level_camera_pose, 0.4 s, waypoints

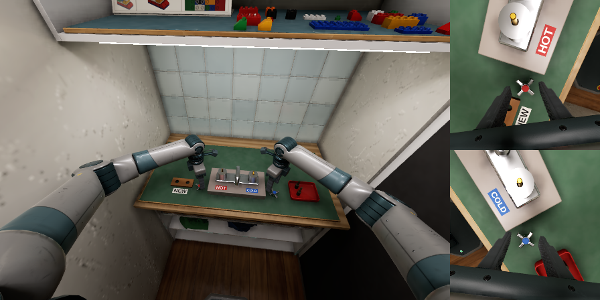R 237 728 492, 0 100 0, 69 0 72, 60. L -127 745 525, 0 100 0, 35 0 -94, 60. Base. Camera 820, 0 70 71, 100 0 0
R559682373500600500569500572060 L468686381500600500535500406060 B500500500

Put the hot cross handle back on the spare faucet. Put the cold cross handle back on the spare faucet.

R564688370499600500547500588060 L467688381500600500526500403060
